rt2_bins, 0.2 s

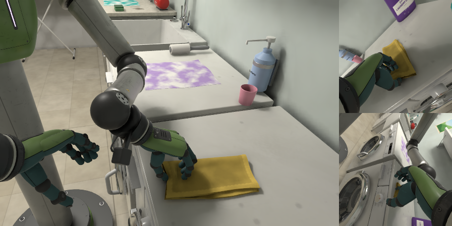R 522 -15 954, 27 38 -89, -70 71 9, 73, tips 15 3 124, 21 91 125, 4 90 125, -13 91 122, -27 93 108. L 593 179 867, 9 10 -99, -60 -78 -13, 30, tips 15 -26 123, 21 -71 125, 4 -72 125, -13 -70 122, -28 -72 110. Camera 829 -104 1300, -56 60 -57, 71 70 5

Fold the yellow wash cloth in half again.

0 128 128 128 128 128 128 60 128 128 128 128 128 128 128 128 128 128 128 128 128 128 128 129 129 128 128 128 128 216 128 126 128 128 131 128 128 130 129 128 130 128 128 130 128
